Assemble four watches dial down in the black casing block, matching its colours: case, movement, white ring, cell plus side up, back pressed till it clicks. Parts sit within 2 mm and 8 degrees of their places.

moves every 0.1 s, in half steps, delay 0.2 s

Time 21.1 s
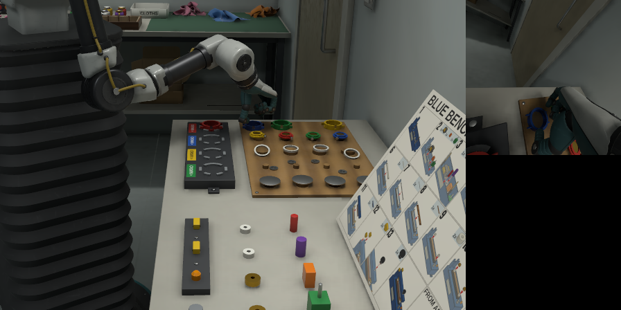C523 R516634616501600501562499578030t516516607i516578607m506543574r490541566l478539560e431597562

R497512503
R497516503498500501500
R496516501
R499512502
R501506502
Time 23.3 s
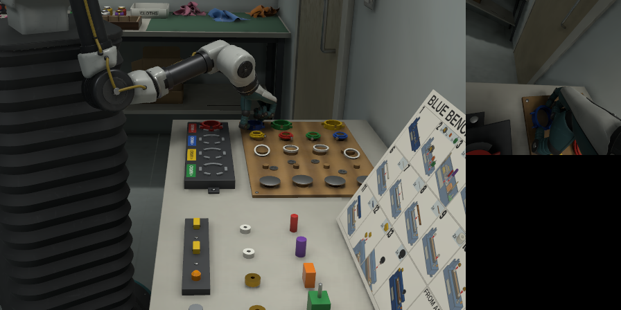C523 R516638616500600500560500580027t517518607i516576608m506544568r490541560l479540554e431597563

R467460463497498495500
R452466443496498493500m500501498r500501499l500501499
R440478429494498493500
R437488426494496493500
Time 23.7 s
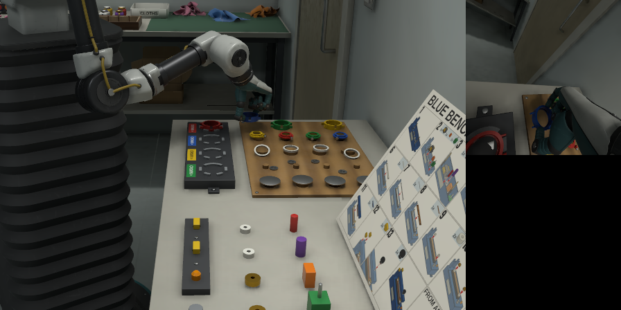C523 R511630610503600498559500580027t517518607i516576608m506544565r490541558l479541553e429597557

R437494426494496493500
R437498426494498493500
R446502436497498495500
R456506450497496495500
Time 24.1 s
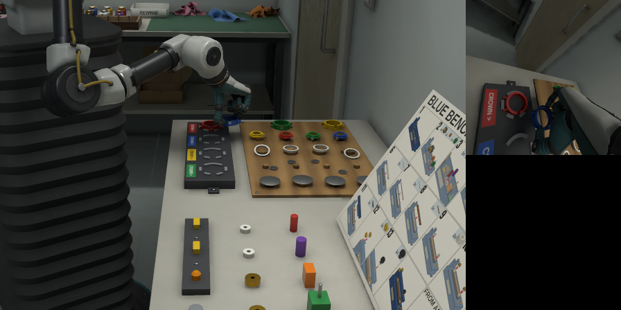C523 R498628593508599494558500582027t517518607i516576608m506545564r490542558l478542552e419589532

R471512468495498495500
R483514484497498497500
R493510496
R498504501498500501500
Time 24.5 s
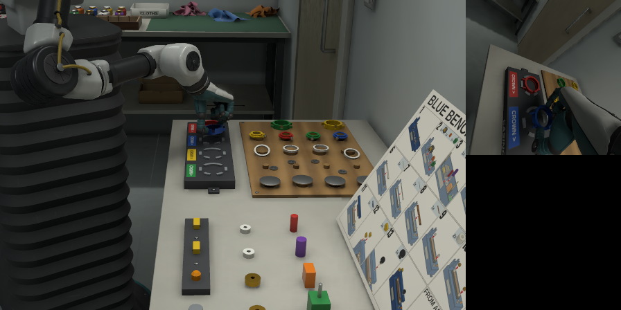C523 R490630583512599492556500583027t517518607i516576608m506545564r490542558l478542552e414576514

hold
hold
hold
hold
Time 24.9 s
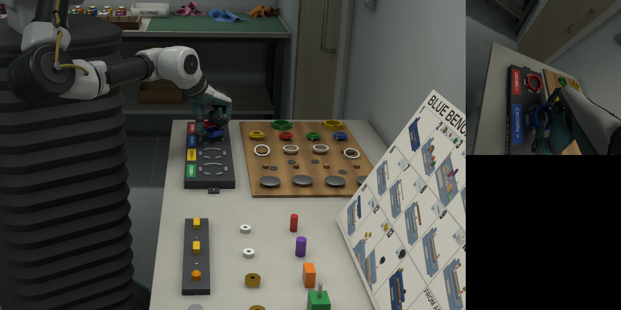C523 R489631583512599491556500583027t517518607i516576608m506545564r490542558l478542552e412575514

R503498503
R503498505
hold
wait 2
R499502504502502499500
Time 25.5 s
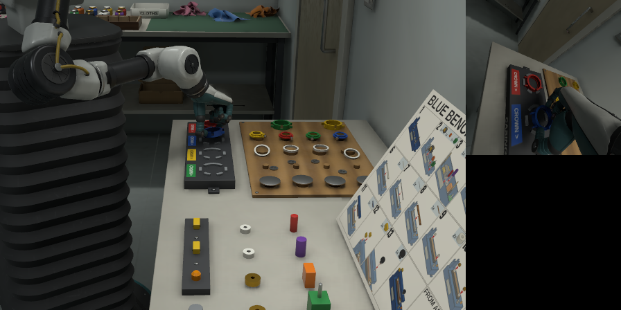C523 R490631583512599491556500583027t517518607i516576608m506545564r490542558l478542552e412576514

R497506505502504499500
R497508503
R499506504
R501506504
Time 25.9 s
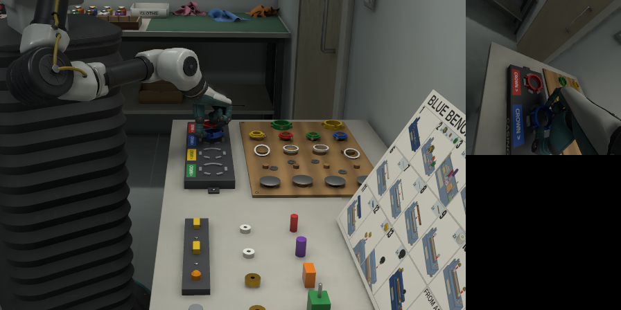C523 R489632583513599492558499582027t517518607i516576608m506545564r490542558l478542552e411577515

hold
R499500502
R497500505
R499502504503502505500
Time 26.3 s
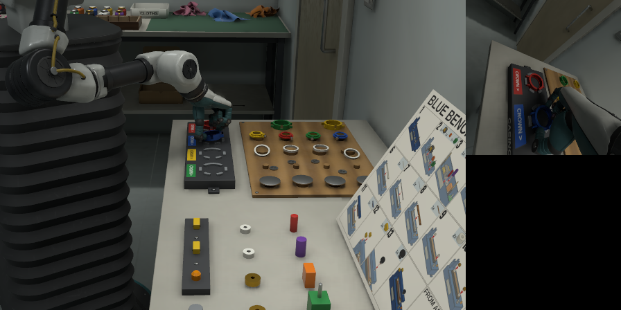C523 R489633583512599492558499582027t517518607i516576608m506545564r490542558l478542552e410578516

R501502502509502512500
R504504501513500517500
R504506501510500516500
R504502501507500511500
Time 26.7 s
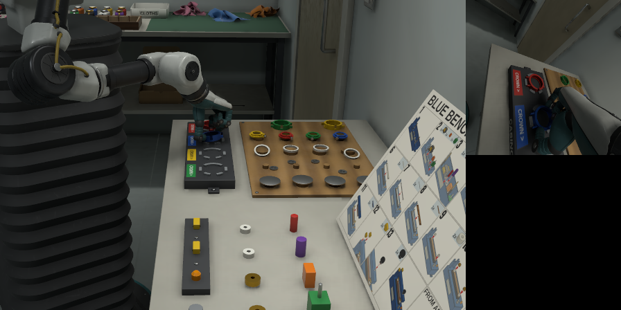C523 R489634583507600496558499581027t516518607i516576608m506545564r490542558l478542552e412576514

hold
hold
R499498504
Rt500503499i500497499
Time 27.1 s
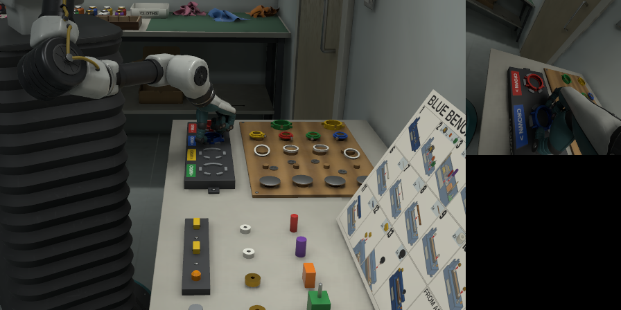C523 R489635583500600501558499581027t516518607i516576608m506545564r490542558l478542552e419571510

Rt500501500i500499500
Rt500499500i500501500
R501498504500502500500t499498501i500502500
hold
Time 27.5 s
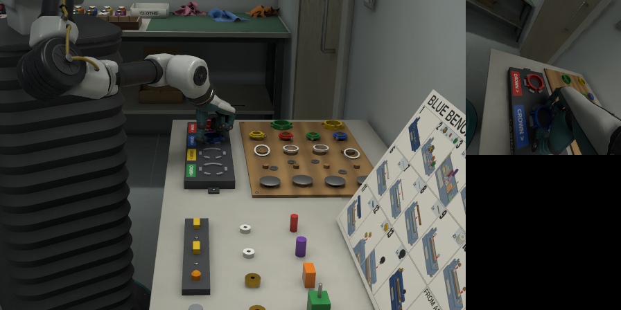C523 R489635583500600501558499581028t516518607i516577608m506545564r490542558l478542552e418572510

R499486502498502499500t500499500
R501476504t500499500
R510472508500504500500m500500502r500499502l500499501
R522472513500508500500m500499505r500498503
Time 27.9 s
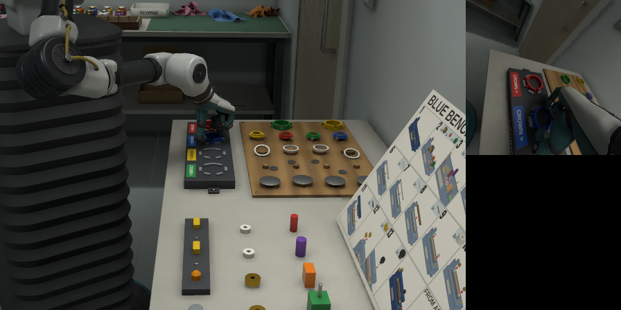C523 R489633583501600500559499581030t516516607i516578608m506545564r490542558l478542552e418571510

R548478524500516500500m500500506r500497504l501498503
R571488535500522500500m500500506r500498503l501498504
R586494543500524500500m500500505r500500502l501498503
R591496546498524501500r500500502l500499503
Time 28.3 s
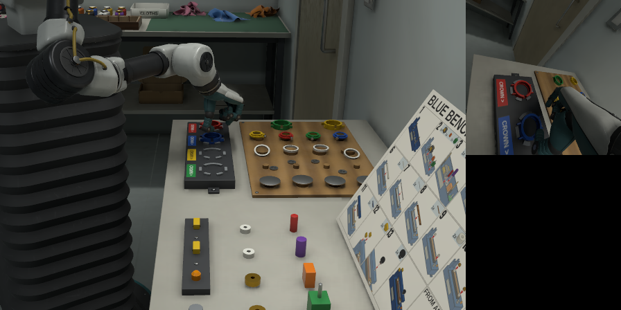C523 R496629586501600501566499575031t516516607i516579608m506544569r490540561l479540554e422573511

R595496547498524501500m500500502r500500502
R595498547500524500500m500500501r500500502l500500502
R593498548499524498500r500500502
R593498546499526498500l500500501
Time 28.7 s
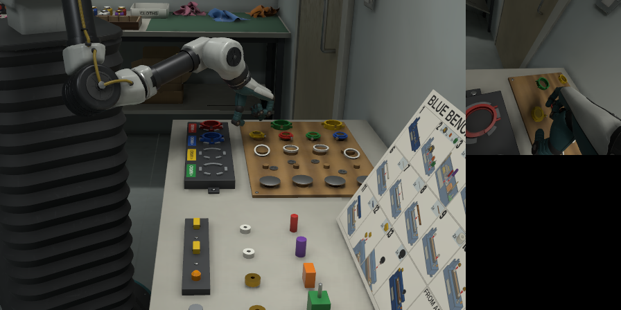C523 R516628596500600500578500562031t516516607i516579608m506544573r490539564l479538558e429589535

R592498544498526499500r500501501l500501501
R592496544498524499500r500501501
R592496544499524498500
R594498543499524498500
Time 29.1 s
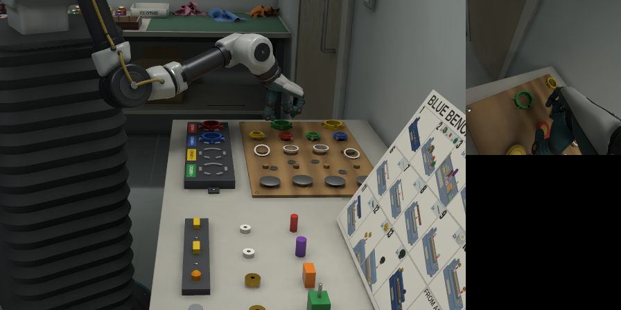C523 R536628605500600500588501547030t516516607i516579608m506544574r490540565l479539559e442594559

R594500543499526498500
R592502542499526498500
R580508537499526498500
R564514529499524498500
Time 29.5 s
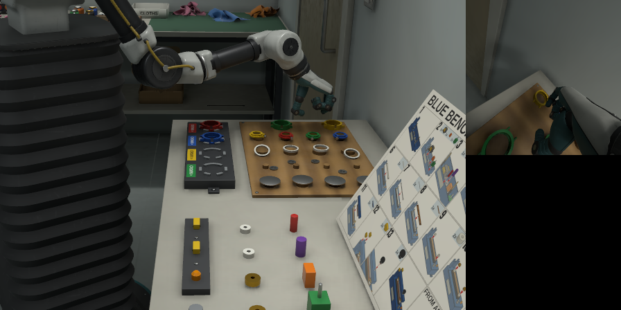C523 R557629615499600500595501530030t516516607i516579608m506544574r490540566l479539559e457588578

R542520518499518496500
R523520508499512496500
R507514502
hold
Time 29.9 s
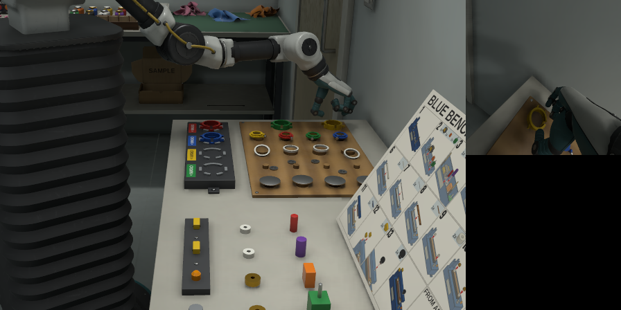C523 R569633621499600499599501516030t516516607i516579608m506544574r490540566l479539559e469577592

hold
hold
hold
hold
R495496497500502500500
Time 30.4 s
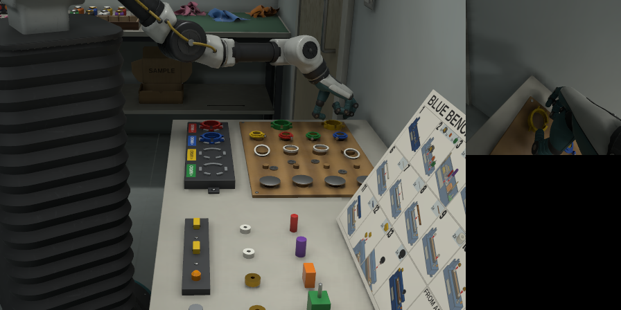C523 R570634621500600499599500514030t516516607i516579608m506544574r490540566l479539559e470575593

R495496495
hold
hold
hold
R496502501500498500500
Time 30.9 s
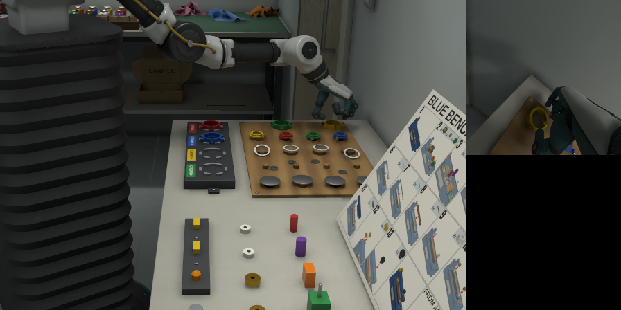C523 R570634620500600499599500514030t516516607i516579608m506544574r490540566l479539559e470576593

R496510501
R498514501
R499514502
R497508503
R496504501
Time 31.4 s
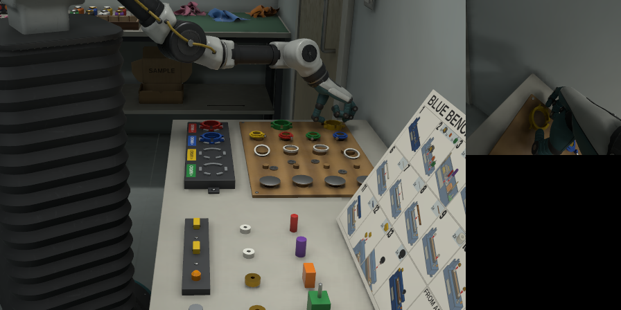C523 R570636620500600499599500514030t516516607i516579608m506544574r490540566l479539559e470575593

hold
hold
hold
hold
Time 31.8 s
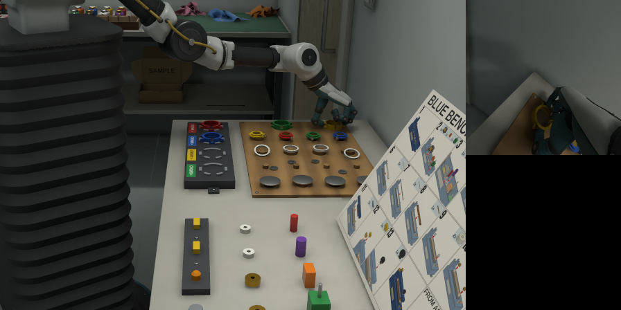C523 R569639621500600499599500514030t516516607i516579608m506544574r490540566l479539559e470575593

hold
hold
R498494501
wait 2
R496496501
Rt500503499i500495500
Rt500504499
R498496501500502500500t501505499i501495500
Rt500503499i500499499
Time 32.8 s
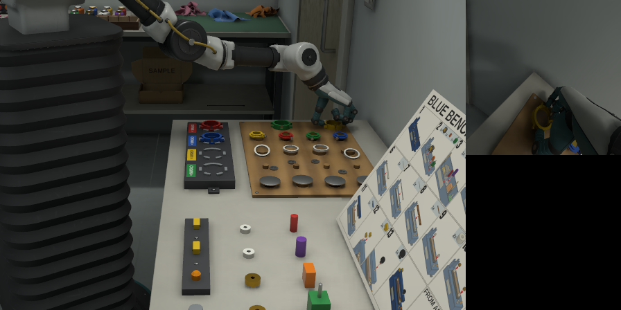C523 R570638621500600500599500514030t516516607i516578608m506544574r490540566l479539559e470575593

R496496501500502500500t500505499i500496498m500500497r500500497l500500498
Rl501500497
R496496501500502500500i501495499m500500497
Rm500500497r500500497l501501498
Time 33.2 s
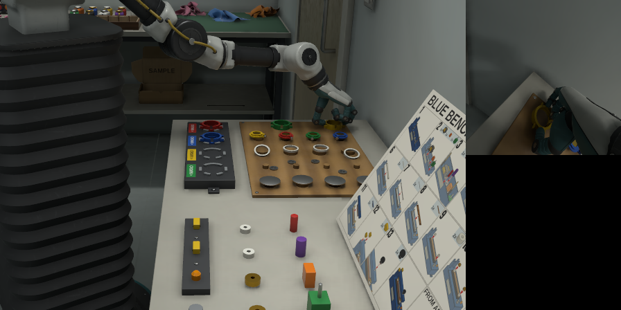C523 R570638621500600500599500513027t516518606i516577608m506544573r490540565l479539559e470575594

R498494501500502500500m500500497l500500498
R498488501
R496480499m500500497r500500497l500500498
R488468495
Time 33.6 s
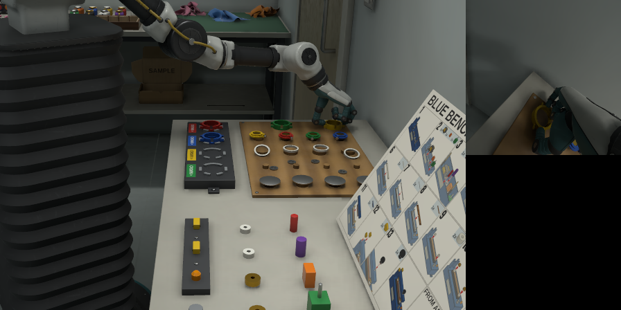C523 R569638621499600500599501512027t516519606i516576607m506544569r491540562l479540556e470575594

R480458487499502498500
R459458470498502499500m500501498r499501499l500501498
R438466454496502499500
R423478446496500501500
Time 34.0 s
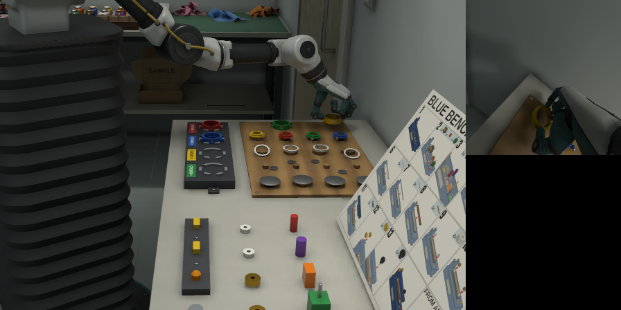C523 R568633619500600500599500511027t516519606i516576607m506544566r491540559l479540554e467578591

R416488442496500501500r500501499
R416494440494502502500
R416498440
R416498440496502499500
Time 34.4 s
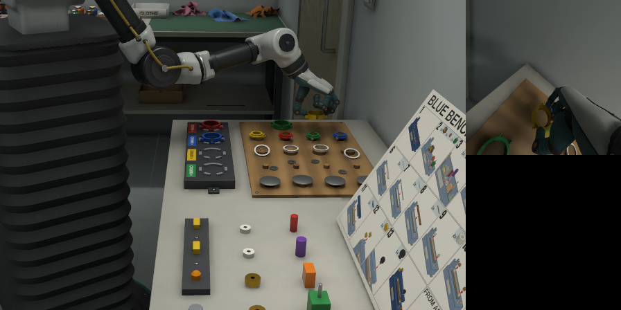C523 R553628608501600497599500510027t516519606i516576607m506545565r490541558l478541552e454589579

R415498438494502500500
R415498438
R416498440496500501500
R416498440496502501500
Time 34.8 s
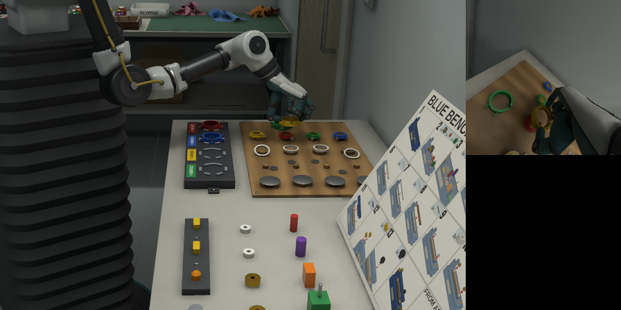C523 R535628595501600493600500509027t516519606i516576607m506545565r490542558l478541552e439595563

R416498440494502502500
R418498441
R418500441496502501500
R418498441496502501500
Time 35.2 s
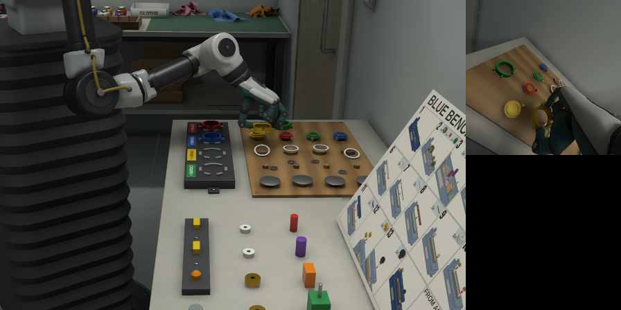C523 R517628581501600490600500508027t516519606i516576607m506545565r490542558l478541552e424594545

R418498441494502500500
R428502449
R441506458496500501500
R460510473496500501500
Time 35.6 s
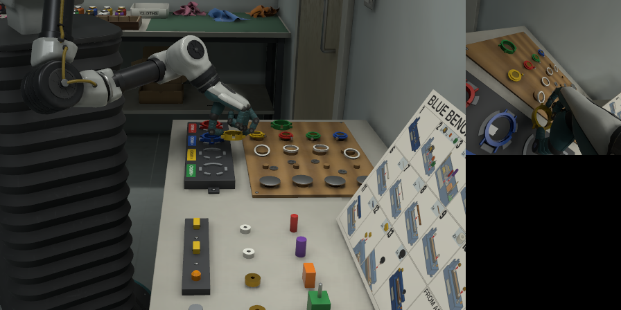C523 R500628568501599487600500506027t516519606i516576607m506545565r490542558l478541552e411584524

R478514487496502501500
R491512496
hold
hold
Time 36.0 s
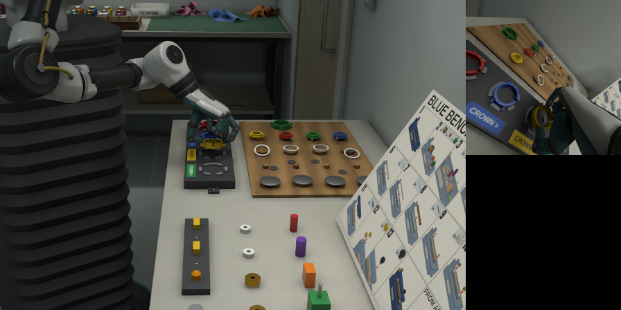C523 R490630561501599485600500506027t516519606i516576607m506545565r490542558l478541552e404576515

hold
hold
hold
R503500505
R504500507
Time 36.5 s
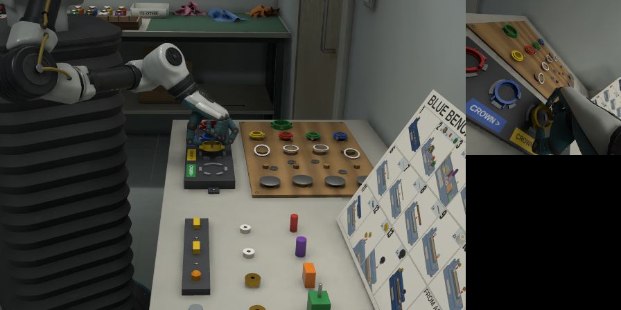C523 R490631560500599484600500505027t516519606i516576607m506545565r490542558l478541552e404576515

hold
hold
hold
R501504502
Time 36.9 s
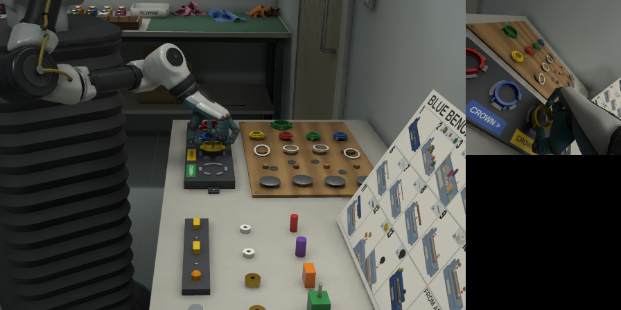C523 R490631561500599484600500505027t516519606i516576607m506545565r490542558l478541552e404577516

R501510504499502498500
R499510504
R499504504
R499500504t501504500r500501500
R502500506502500499500
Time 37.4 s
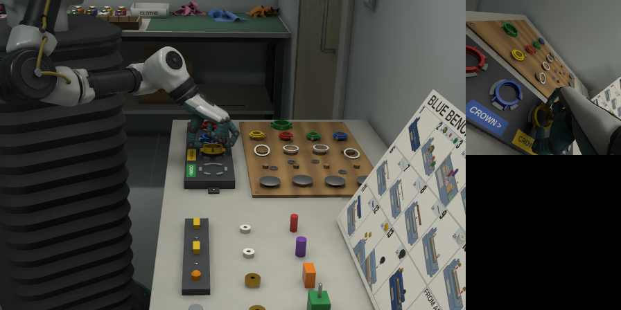C523 R490633561501599484600500505027t516519606i516576607m506545565r490542558l478541552e402578518

R502502506508500500500
R501502502515500502500
R499504498519500503500
R500506500519500501500
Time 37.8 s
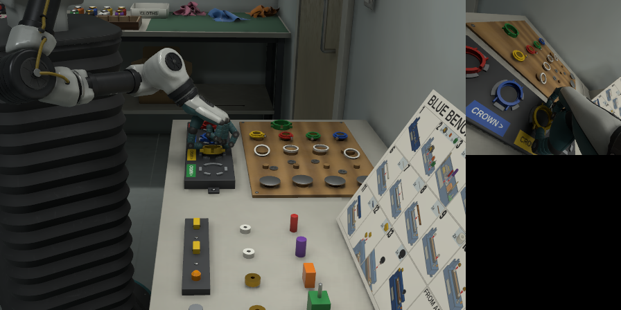C523 R490634562501599487600499505028t516518607i516576607m506545565r490542558l478541552e402577517

R501504502513500501500
hold
hold
Rt501503499i500497499
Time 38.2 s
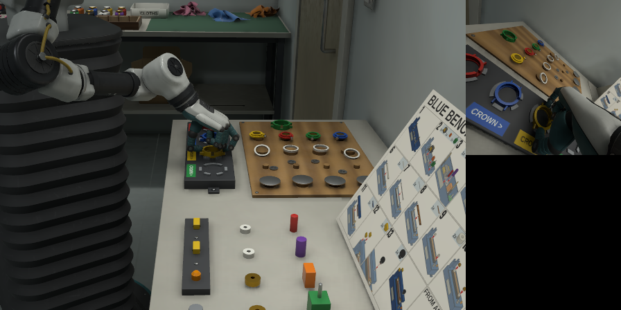C523 R490635561500600499600500505027t516518607i516576607m506545565r490542558l478541552e407569508

R501498502499502498500t500501500i500499500
Rt500499500i500501500
R501496504500502500500t499498501i500502500
R501486504
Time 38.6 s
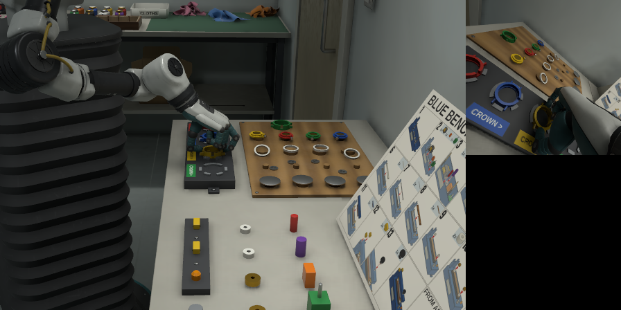C523 R490635561500600500600500504028t516518607i516576607m506545565r490542558l479541552e407568508

R503476503498502501500t500499500
R510472508498508501500m500499502r500499502l500500501
R523474515500514500500m500499505r500498504l500499504
R548480524500526500500m500500506r500500504l500499503
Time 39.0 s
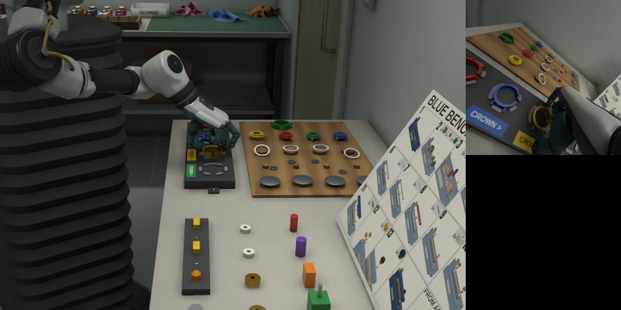C523 R490633561500600500600500503031t515516608i516578608m506545565r490542558l478541552e409567506

R571486535500536500500m500500506r500500504l501498503
R585492548500542500500m500500505r500500503l501499503
R589496555500544500500l501499503
R584498560498544501500r500500502l500500502
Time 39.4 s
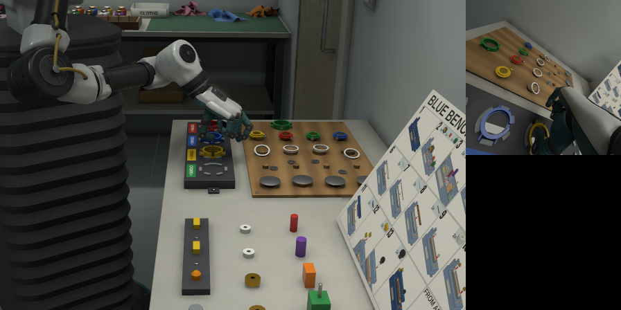C523 R500629565500600500599500485030t516516607i516578608m506544571r490542562l478540556e412580518

R578498566498544499500r500500502l500500502
R567498573499542498500
R560498579500544500500r500499501
R552496586500544500500
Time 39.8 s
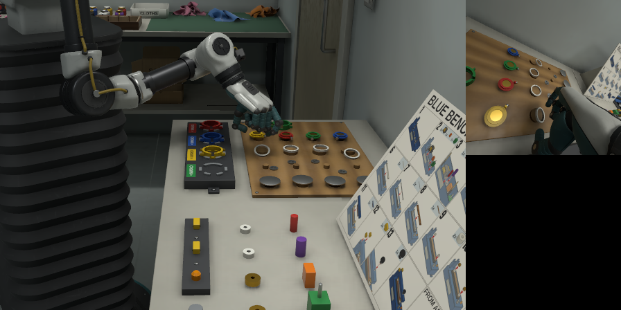C523 R518629577500600500589500454030t516516607i516578608m506544574r490541565l479539559e425596553

R543496592499544498500
R532500597499542498500
R525502601500542500500
R518508592500542500500
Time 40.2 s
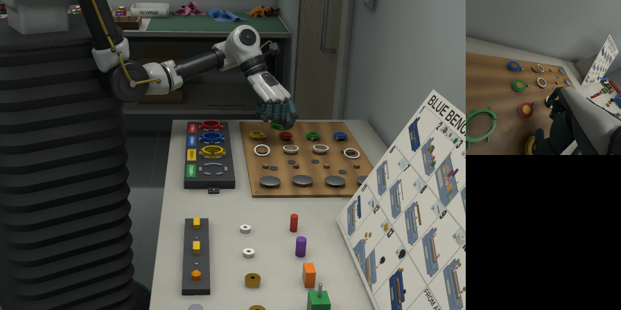C523 R529629595500600500569500428030t516516607i516578608m506544574r490540566l479539560e439595582

R513512579500542500500
R506518552500534500500
R501520529502522499500
R499514511502512499500
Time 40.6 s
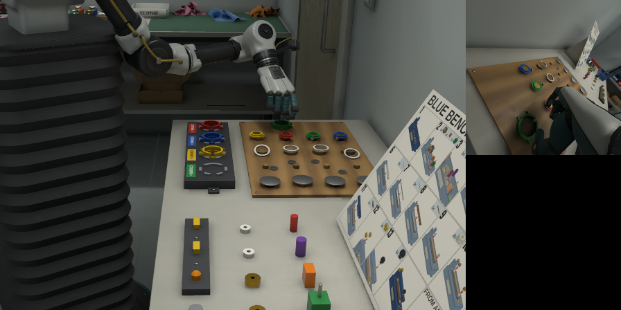C523 R534631615500600500543500410030t516516607i516578608m506544574r490540566l479539560e450585603

hold
R498498499
hold
R496498501
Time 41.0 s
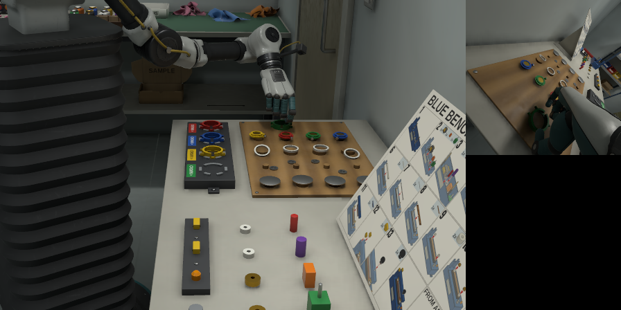C523 R535634619500600500533500406030t516516607i516578608m506544574r490540566l479539560e454581607

R496504501
R496512501498498501500
R496514499
R496514501
